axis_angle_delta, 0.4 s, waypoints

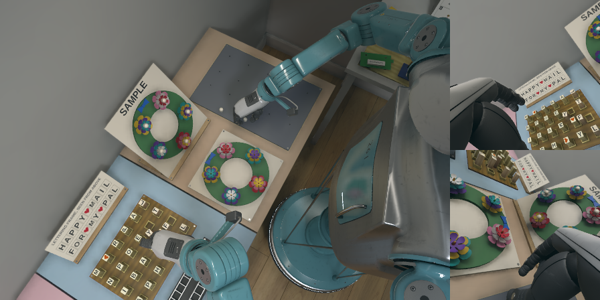R 419 -183 65, 0 1 -100, 88 47 1, 12, tips 15 27 124, 15 65 125, 7 44 73. L 473 250 303, 0 0 -100, -100 0 0, 96, tips 15 12 123, 21 -106 124, 4 -106 125. Base. Camera 344 286 1092, 11 -33 -94, -97 -25 -2

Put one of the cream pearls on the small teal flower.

right position: -2.9 -6.7 -2.0; rotation: 0.00 0.02 -1.00 11.8; gripper: 1.0; thumb: 0.0 0.2 0.0; index: 0.0 0.0 0.0; middle: 0.0 0.0 0.1
left position: 0.0 0.0 0.0; rotation: 0.96 -0.01 0.29 0.1
